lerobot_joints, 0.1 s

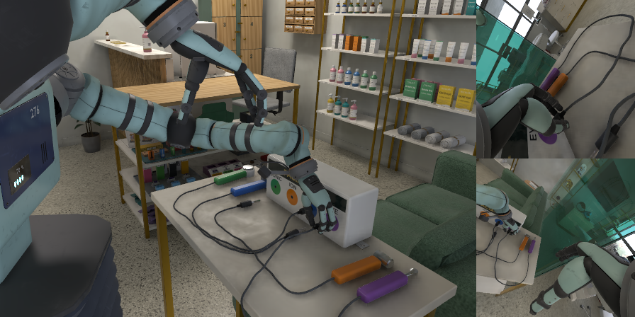R joints 114 64 -66 125 -129 114 -131, 393 -100 369, 0 0 -100, 100 0 0, 81, tips 13 -10 103, 18 89 104, 3 90 105. L joints 58 33 -41 70 88 -70 -14, 613 116 54, 14 6 -99, -46 89 0, 18, tips 13 -22 105, 18 -53 106, 3 -53 105. Torso joints 283. Camera 376 -576 503, 8 92 -38, 100 -8 0
{"right_j1.pos": 114.4, "right_j2.pos": 64.5, "right_j3.pos": -65.6, "right_j4.pos": 125.4, "right_j5.pos": -128.9, "right_j6.pos": 114.3, "right_j7.pos": -130.8, "right_grip.pos": 100, "right_thumb_x.pos": 12.6, "right_thumb_y.pos": -10.3, "right_thumb_z.pos": 103.3, "right_index_x.pos": 17.8, "right_index_y.pos": 89.0, "right_index_z.pos": 104.3, "right_middle_x.pos": 3.4, "right_middle_y.pos": 89.6, "right_middle_z.pos": 105.3, "left_j1.pos": 58.2, "left_j2.pos": 33.3, "left_j3.pos": -40.7, "left_j4.pos": 69.8, "left_j5.pos": 88.0, "left_j6.pos": -70.4, "left_j7.pos": -13.7, "left_grip.pos": 23, "left_thumb_x.pos": 12.8, "left_thumb_y.pos": -22.1, "left_thumb_z.pos": 104.9, "left_index_x.pos": 17.5, "left_index_y.pos": -52.9, "left_index_z.pos": 105.9, "left_middle_x.pos": 3.2, "left_middle_y.pos": -53.1, "left_middle_z.pos": 105.4, "t1.pos": 283.5}

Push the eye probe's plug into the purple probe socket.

{"right_j1.pos": 114.4, "right_j2.pos": 64.5, "right_j3.pos": -65.7, "right_j4.pos": 125.3, "right_j5.pos": -128.9, "right_j6.pos": 114.2, "right_j7.pos": -130.8, "right_grip.pos": 100, "right_thumb_x.pos": 12.6, "right_thumb_y.pos": -10.3, "right_thumb_z.pos": 103.3, "right_index_x.pos": 17.8, "right_index_y.pos": 89.0, "right_index_z.pos": 104.3, "right_middle_x.pos": 3.4, "right_middle_y.pos": 89.6, "right_middle_z.pos": 105.3, "left_j1.pos": 58.0, "left_j2.pos": 33.3, "left_j3.pos": -40.6, "left_j4.pos": 69.8, "left_j5.pos": 88.2, "left_j6.pos": -70.4, "left_j7.pos": -13.5, "left_grip.pos": 29, "left_thumb_x.pos": 12.8, "left_thumb_y.pos": -21.1, "left_thumb_z.pos": 104.9, "left_index_x.pos": 17.4, "left_index_y.pos": -56.9, "left_index_z.pos": 106.0, "left_middle_x.pos": 3.2, "left_middle_y.pos": -57.1, "left_middle_z.pos": 105.4, "t1.pos": 283.5}
